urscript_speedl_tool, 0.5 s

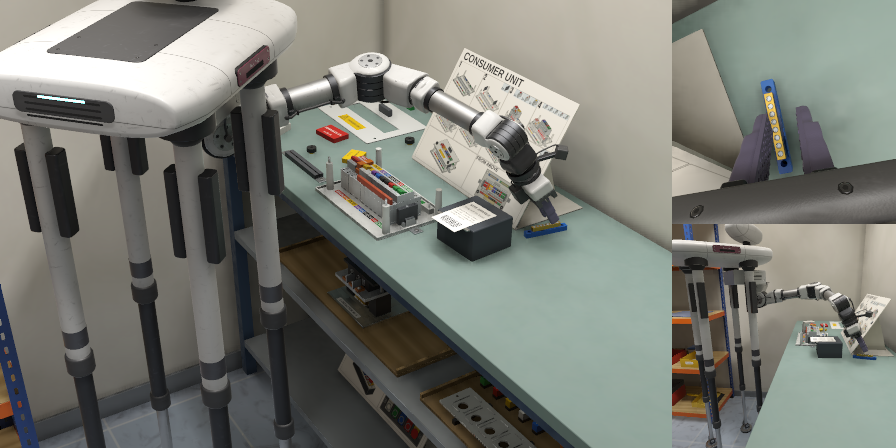R 430 1022 1798, 48 86 15, 31 0 -95, 23. Base. Camera 1077, -1 50 87, 100 3 0

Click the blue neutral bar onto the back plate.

speedl(in_tool([-0.025, -0.026, 0.029, 0.02, 0.00, -0.03]), a=5)
rq_move(202)
set_base([0.000, 0.000, 0.000])
